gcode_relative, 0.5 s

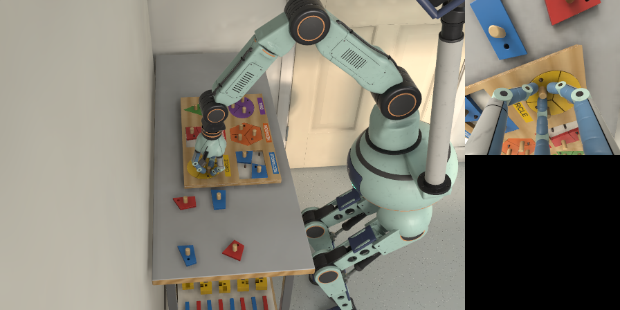R 498 3 785, 6 -7 -100, 65 -76 9, 18, tips 0 -17 147, 15 9 147, -15 8 147. Base. Camera 549 1224 1952, -7 -74 -67, -100 9 1

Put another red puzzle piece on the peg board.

G91 G1 X-0.2 Y0.1 Z19.4 A0.0 B0.0 C0.0 S28.6
M100 (thumb) 0.0 -5.9 -0.2
M100 (index) 4.5 2.7 0.0
M100 (middle) -4.7 3.3 -0.1
